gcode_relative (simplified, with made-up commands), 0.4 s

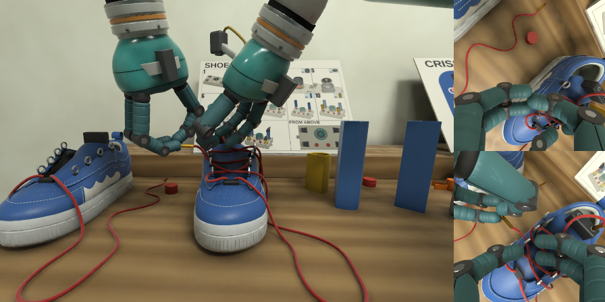R 483 15 117, 44 44 -78, 81 -57 13, 12, tips 0 -15 129, 12 14 130, -12 14 131. L 484 78 112, 39 -10 -92, 64 -68 35, 0, tips 0 6 129, 12 -5 130, -12 -5 130. Base. Head 0 10. Camera 188 0 158, 98 0 -17, 0 -100 0

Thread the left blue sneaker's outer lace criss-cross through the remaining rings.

T1 G91 G1 X-3.9 Y13.3 Z-1.3 A2.5 B3.1 C0.8 S10.2
T1 M100 (thumb) 0.0 2.5 -0.6
T1 M100 (index) 0.0 -1.1 -0.5
T1 M100 (middle) 0.0 -1.1 -0.5
T2 G91 G1 X-0.3 Y-0.3 Z0.3 A0.0 B0.2 C-0.1 S0.0
